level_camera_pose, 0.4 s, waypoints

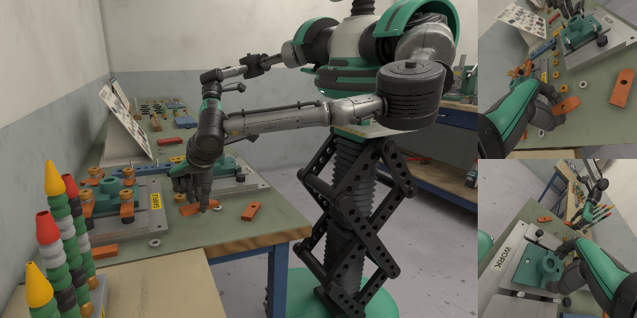R -78 260 911, -7 100 -6, 12 -5 -99, 57, tips 15 11 125, 23 82 126, 6 82 126, -10 40 66, -21 39 60. L -95 316 596, 0 100 0, 55 0 -84, 21, tips 15 -28 125, 24 -63 126, 7 -64 125, -10 -42 56, -22 -41 51. Base. Camera 381, 0 33 94, 100 1 0
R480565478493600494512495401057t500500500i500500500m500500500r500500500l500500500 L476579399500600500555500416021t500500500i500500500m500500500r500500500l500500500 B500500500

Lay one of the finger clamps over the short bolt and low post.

R474563500494600495503495400042t500507499i500491500m500495500 L479565406500600500575500434006t502480493i498511497m499509496l500499499
